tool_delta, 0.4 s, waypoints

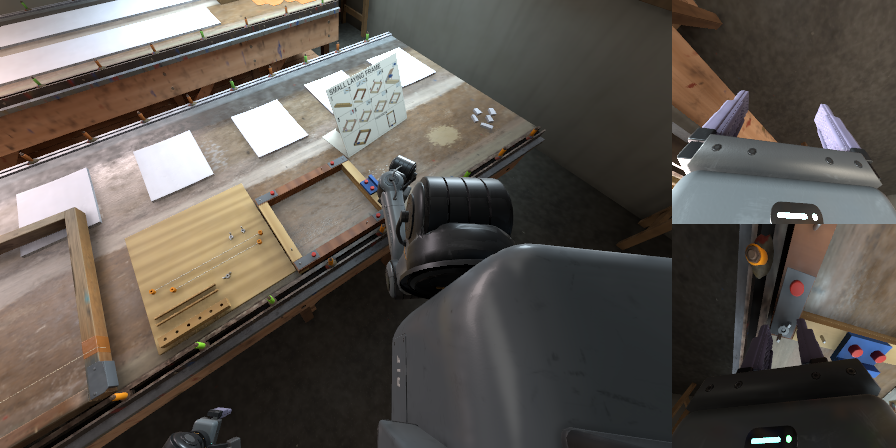R 208 809 540, 0 100 -1, -87 0 49, 36. L -316 870 -157, 0 100 0, -12 0 -99, 94. Base. Head -83 60. Camera 1654, 0 87 50, 100 0 0

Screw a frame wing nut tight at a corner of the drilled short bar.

R500500500500499390500 L500500500 B500500500
